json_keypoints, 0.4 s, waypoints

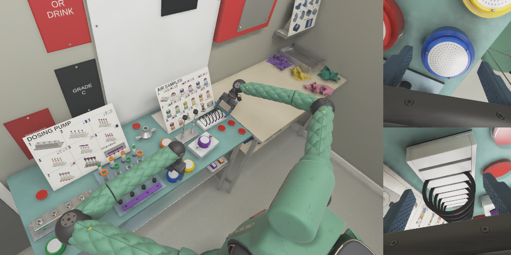R 778 -522 55, 2 57 -82, -100 4 0, 94. L 596 17 43, 0 0 -100, -97 -26 0, 91. Base. Camera 130 460 1152, 44 -49 -75, -64 -76 12
{"right": {"points": [775.9, -591.3, 153.4, 835.2, -524.5, 54.9, 721.0, -520.5, 55.2]}, "left": {"points": [596.3, 16.7, 163.3, 542.3, 2.4, 43.5, 649.6, 31.5, 43.2]}, "base": [0.0, 0.0, 0.000]}

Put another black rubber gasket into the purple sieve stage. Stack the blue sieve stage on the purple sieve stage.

{"right": {"points": [774.8, -586.8, 146.0, 823.5, -519.8, 47.7, 731.6, -516.4, 47.6]}, "left": {"points": [595.1, 16.6, 139.8, 541.0, 3.2, 19.9, 648.6, 30.9, 19.7]}, "base": [-0.1, -0.1, -0.001]}
